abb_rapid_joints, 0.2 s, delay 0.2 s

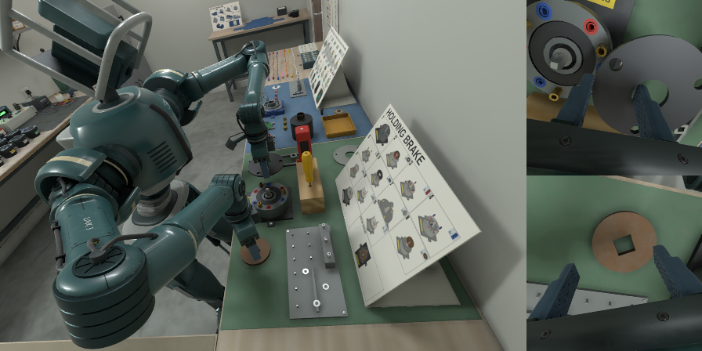R joints 104 43 -120 132 -96 67 -123, 317 -149 69, 0 2 -100, -50 86 2, 82. L joints 98 38 -105 128 -91 78 -80, 330 110 103, 0 0 -100, -19 98 0, 45. Torso joints 419. Base. Camera 526 -527 637, -24 73 -64, 97 14 -20
T_ROB_R: MoveAbsJ [104.4,43.2,-120.2,131.9,-95.6,67.1,-123.3], vmax, fine, tool0;
T_ROB_R: g_MoveTo 82.1;
T_ROB_L: MoveAbsJ [97.9,37.9,-105.0,127.7,-91.3,78.1,-80.1], vmax, fine, tool0;
T_ROB_L: g_MoveTo 44.9;
Set_torso [419.4];
Set_base [0.0,0.0,0.0];

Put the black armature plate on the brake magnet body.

T_ROB_R: MoveAbsJ [105.5,50.6,-123.3,133.3,-97.0,66.9,-135.3], vmax, fine, tool0;
T_ROB_R: g_MoveTo 103.6;
T_ROB_L: MoveAbsJ [97.7,31.2,-104.2,123.6,-90.3,77.8,-81.6], vmax, fine, tool0;
T_ROB_L: g_MoveTo 35.0;
Set_torso [417.7];
